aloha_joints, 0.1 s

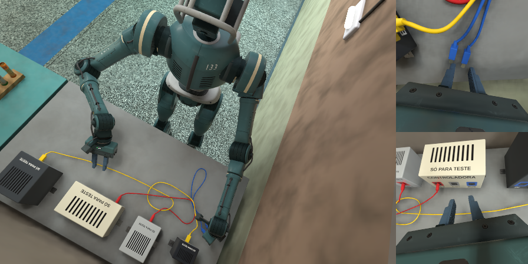R joints 42 44 -46 109 35 -74 -139, 557 -217 148, 63 7 -77, 12 -99 1, 31. L joints 58 16 -29 33 20 -80 64, 638 349 25, 11 21 -97, -88 48 0, 31. Torso joints 492. Base. Camera 672 79 1091, -41 3 -91, -33 93 18
[1.015, 0.272, -0.506, 0.574, 0.348, -1.401, 1.124, 0.28, 0.730, 0.775, -0.808, 1.896, 0.607, -1.297, -2.427, 0.28, 0.492, 0.000, 0.000, 0.000]

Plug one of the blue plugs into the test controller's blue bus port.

[1.041, 0.247, -0.508, 0.473, 0.344, -1.340, 1.108, 0.28, 0.733, 0.771, -0.810, 1.889, 0.608, -1.296, -2.430, 0.28, 0.492, 0.000, 0.000, 0.000]
